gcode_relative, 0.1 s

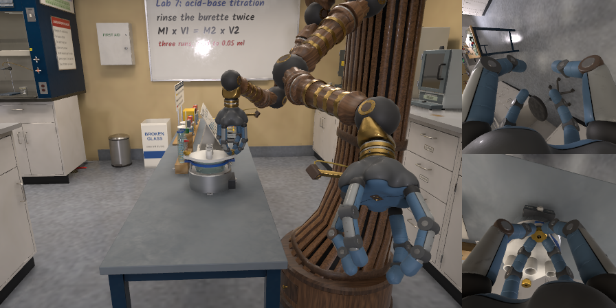R 560 137 156, 0 -1 -100, 61 80 -1, 22, tips 0 -21 178, 21 -1 179, 1 21 178, -21 0 178. L 439 1034 218, 30 68 -67, 54 -70 -46, 70, tips 0 45 179, 45 0 179, 0 -45 179, -45 0 179. Base. Camera 707 1437 522, -10 -95 -28, -99 11 -1

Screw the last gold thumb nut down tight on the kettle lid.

T1 G91 G1 X0.0 Y0.0 Z0.0 A-0.1 B0.0 C-5.7 S7.1
